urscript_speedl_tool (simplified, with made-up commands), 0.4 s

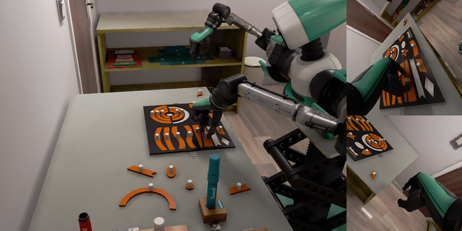R 117 435 1314, 0 100 0, -92 0 -40, 15, tips 15 25 124, 15 68 125, 6 44 74, -9 40 65, -21 39 59. L 106 520 841, -16 98 -8, 35 -2 -94, 16, tips 15 -25 124, 15 -69 126, 6 -42 71, -10 -39 62, -21 -38 57. Base. Camera 550, 0 48 88, 100 0 0

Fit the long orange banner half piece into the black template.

right: speedl(in_tool([0.000, 0.000, 0.000, 0.00, 0.00, 0.00]), a=5)
right: rq_move(213)
right: set_thumb([0.000, 0.000, 0.000])
right: set_index([0.000, 0.000, 0.000])
right: set_middle([0.000, 0.000, 0.000])
right: set_ring([0.000, 0.000, 0.000])
right: set_little([0.000, 0.000, 0.000])
left: speedl(in_tool([-0.106, 0.037, -0.049, -0.06, 0.08, -0.29]), a=5)
left: rq_move(215)
left: set_thumb([0.000, -0.002, 0.000])
left: set_index([0.000, 0.000, 0.000])
left: set_middle([0.000, 0.000, 0.003])
left: set_ring([0.000, 0.001, 0.005])
left: set_little([0.000, 0.001, 0.005])
set_base([0.000, 0.000, 0.000])
